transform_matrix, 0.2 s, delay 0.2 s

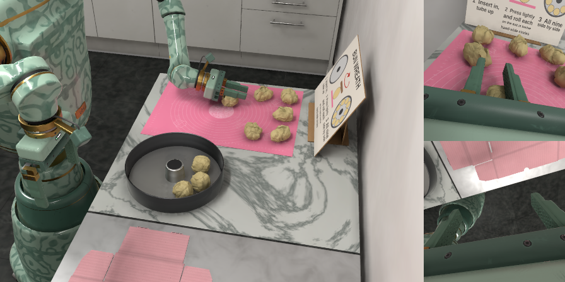R 342 -418 308, 0 0 -100, 0 -100 0, 110. L 545 332 41, 97 9 -21, 9 -100 0, 30. Base. Camera 794 -999 964, -20 74 -64, 97 26 0
right matrix: 1.000 -0.001 0.003 0.342 -0.001 -1.000 0.003 -0.418 0.003 -0.003 -1.000 0.308; gripper: 0.110
left matrix: 0.204 0.090 0.975 0.545 0.023 -0.996 0.087 0.332 0.979 0.004 -0.205 0.041; gripper: 0.030
base: 0.000 0.000 0.000

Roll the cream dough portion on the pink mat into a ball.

right matrix: 1.000 -0.001 0.003 0.342 -0.001 -1.000 0.004 -0.418 0.003 -0.004 -1.000 0.308
left matrix: 0.210 0.092 0.973 0.550 0.022 -0.996 0.090 0.256 0.977 0.002 -0.211 0.040
